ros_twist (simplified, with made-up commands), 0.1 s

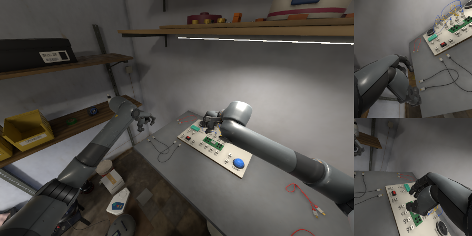R 588 -147 1080, 14 17 -98, 99 1 14, 23, tips 17 27 123, 25 67 124, 6 67 125, -13 40 67. L 665 178 1018, 0 0 -100, -86 51 0, 27, tips 17 -17 109, 27 -77 111, 6 -44 75, -13 -40 67. Base. Head 0 36. Camera 138 0 1470, 81 0 -59, 0 -100 0

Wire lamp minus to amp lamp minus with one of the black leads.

right_twist: {linear: {x: 0.000, y: 0.000, z: 0.000}, angular: {x: 0.00, y: 0.00, z: 0.00}}
right_gripper: {position: 0.023}
right_thumb: {thumb_x: 0.000, thumb_y: 0.000, thumb_z: 0.000}
right_index: {index_x: 0.000, index_y: 0.000, index_z: 0.000}
right_middle: {middle_x: 0.000, middle_y: 0.000, middle_z: 0.000}
right_ring: {ring_x: 0.000, ring_y: 0.000, ring_z: 0.000}
left_twist: {linear: {x: 0.155, y: 0.006, z: -0.194}, angular: {x: 0.00, y: 0.00, z: 0.00}}
left_gripper: {position: 0.017}
left_thumb: {thumb_x: 0.000, thumb_y: 0.000, thumb_z: 0.000}
left_index: {index_x: 0.003, index_y: 0.016, index_z: -0.003}
left_middle: {middle_x: 0.000, middle_y: 0.000, middle_z: 0.000}
left_ring: {ring_x: 0.000, ring_y: 0.000, ring_z: 0.000}
cmd_vel: {linear: {x: 0.000, y: 0.000}, angular: {z: 0.00}}
head: {pan: 0.00, tilt: 0.00}
